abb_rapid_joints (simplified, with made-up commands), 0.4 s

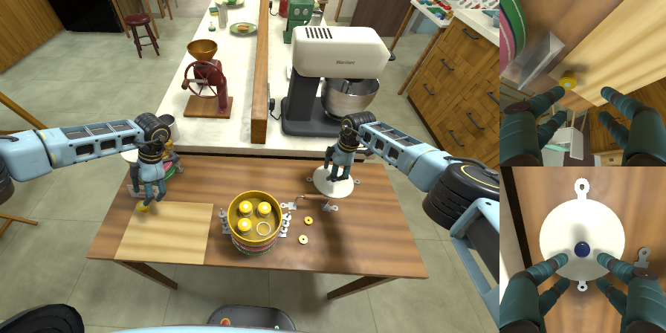R joints 68 26 -85 44 -100 72 18, 594 -262 62, 0 0 -100, -100 -2 0, 36, tips 18 -26 131, 19 26 131, -19 26 131, -19 -26 131. L joints 80 49 -105 85 -97 92 -94, 436 337 114, -32 29 -90, -68 -73 1, 44, tips 19 30 131, 19 -30 131, -19 -30 131, -19 30 131. Torso joints 811. Base. Head 4 53. Camera 129 5 683, 60 4 -80, 6 -100 0
T_ROB_R: MoveAbsJ [67.7,25.8,-85.3,43.7,-100.3,71.9,17.8], v10, fine, tool0;
T_ROB_R: g_MoveTo 35.7;
T_ROB_R: Set_thumb [18.5,-26.0,131.2];
T_ROB_R: Set_index [18.6,25.9,130.9];
T_ROB_R: Set_middle [-18.6,25.9,131.2];
T_ROB_R: Set_ring [-18.6,-25.7,130.9];
T_ROB_L: MoveAbsJ [80.0,48.6,-105.3,85.0,-96.8,92.2,-94.3], v10, fine, tool0;
T_ROB_L: g_MoveTo 44.5;
T_ROB_L: Set_thumb [18.6,30.3,131.2];
T_ROB_L: Set_index [18.6,-30.4,131.5];
T_ROB_L: Set_middle [-18.6,-29.6,130.8];
T_ROB_L: Set_ring [-18.6,29.8,131.1];
Set_torso [811.0];
Set_base [0.0,0.0,0.0];
Set_head [3.7,52.7];

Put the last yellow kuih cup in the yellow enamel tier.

T_ROB_R: MoveAbsJ [67.7,25.7,-85.3,43.5,-100.3,71.9,17.7], v10, fine, tool0;
T_ROB_R: g_MoveTo 35.6;
T_ROB_R: Set_index [18.6,25.8,131.2];
T_ROB_R: Set_middle [-18.6,26.0,131.2];
T_ROB_R: Set_ring [-18.6,-25.8,131.2];
T_ROB_L: MoveAbsJ [77.5,54.9,-107.1,83.9,-100.4,87.2,-101.2], v200, fine, tool0;
T_ROB_L: g_MoveTo 44.0;
T_ROB_L: Set_thumb [18.6,30.2,131.2];
T_ROB_L: Set_index [18.6,-30.0,131.4];
T_ROB_L: Set_middle [-18.6,-29.8,130.8];
T_ROB_L: Set_ring [-18.6,29.7,131.2];
Set_head [3.6,52.6];
